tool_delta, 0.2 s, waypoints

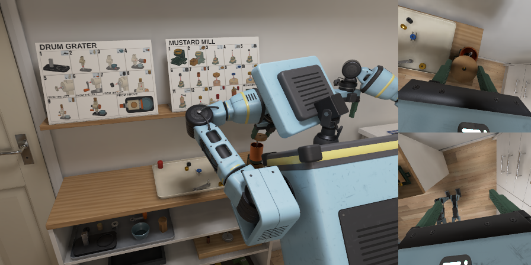R 628 399 1078, 0 100 0, 97 0 26, 110. L 263 463 1021, -14 86 48, 96 1 26, 58. Base. Camera 674, 0 40 92, 100 1 0

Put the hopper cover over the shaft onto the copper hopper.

R500499500 L503512502499500500494 B500500500
